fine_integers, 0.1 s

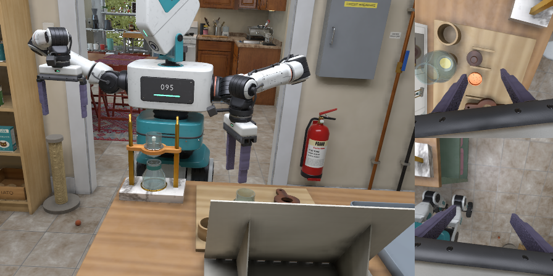R 279 -341 232, 0 0 -100, 0 -100 0, 128. L 483 268 150, -1 1 -100, -92 -40 0, 78. Base. Camera 1418 216 608, -93 -4 -36, -6 100 5
27947,-34050,23236,-31409,17,-14,12800,48318,26832,14969,-26255,17152,210,7781,0,0,0

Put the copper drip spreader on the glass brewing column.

27946,-34052,23213,-31420,16,-1,12800,48983,30847,11769,-27020,16015,93,7781,-6,3,1
